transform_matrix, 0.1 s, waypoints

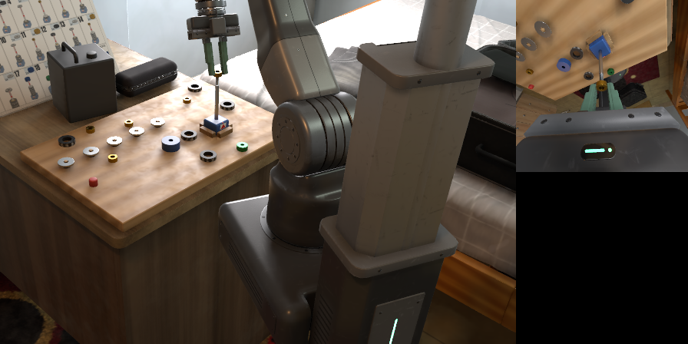R 561 -10 184, -43 1 -90, -2 -100 0, 20. Base. Camera -689 451 797, 75 -35 -55, -38 -92 6
matrix: 0.905 -0.019 -0.426 0.561 -0.017 -1.000 0.009 -0.010 -0.426 -0.001 -0.905 0.184; gripper: 0.020
base: 0.000 0.000 0.000

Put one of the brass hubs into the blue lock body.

matrix: 0.905 -0.017 -0.426 0.561 -0.013 -1.000 0.011 -0.010 -0.426 -0.004 -0.905 0.127; gripper: 0.000
base: 0.000 0.000 0.001
